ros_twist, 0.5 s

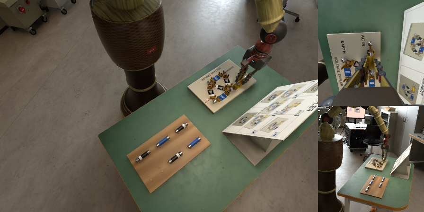R 631 260 926, -1 0 -100, 100 -2 -1, 16. Base. Camera 811 -371 1629, -40 26 -88, 60 80 -4

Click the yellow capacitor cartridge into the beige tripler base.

twist: {linear: {x: 0.000, y: 0.001, z: -0.029}, angular: {x: 0.00, y: 0.00, z: 0.00}}
gripper: {position: 0.000}
cmd_vel: {linear: {x: 0.000, y: 0.000}, angular: {z: 0.000}}
